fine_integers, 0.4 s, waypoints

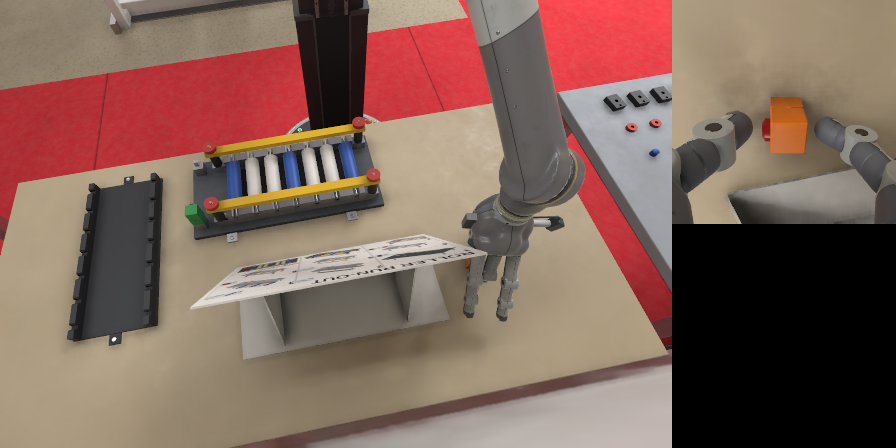R 752 215 890, 6 -2 -100, 98 -20 6, 47, tips 0 -36 175, 30 124 157, 0 34 178, -30 123 159. Base. Camera 988 -84 1594, -44 2 -90, 11 99 -3
75236,21477,89045,23933,19591,513,4719,0,-3634,17535,3034,12422,15722,0,3415,17816,-3034,12272,15882,0,0,0

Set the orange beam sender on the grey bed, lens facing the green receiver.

75249,21493,89127,23916,19585,574,4252,0,-3334,17635,3034,12384,15740,0,3016,17816,-3034,12483,15685,3,-1,0
